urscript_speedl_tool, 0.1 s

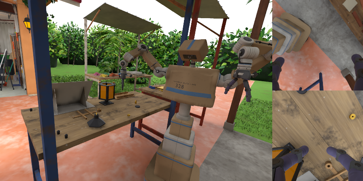R -109 291 1235, 0 100 1, 12 1 -99, 34, tips 0 -26 146, 0 25 147. L 591 156 716, 0 100 0, 11 0 -99, 126, tips 0 75 146, 0 -74 147. Base. Camera 515, 2 24 97, 100 -9 0

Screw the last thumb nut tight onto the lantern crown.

speedl(in_tool([0.029, 0.166, 0.084, -0.02, 0.01, -1.74]), a=5) # right
rq_move(186) # right
set_thumb([0.000, 0.000, 0.000]) # right
set_index([0.000, 0.000, 0.000]) # right
speedl(in_tool([0.000, 0.000, 0.000, 0.00, 0.00, 0.00]), a=5) # left
rq_move(0) # left
set_thumb([0.000, 0.000, 0.000]) # left
set_index([0.000, 0.000, 0.000]) # left
set_base([0.000, 0.000, 0.00])
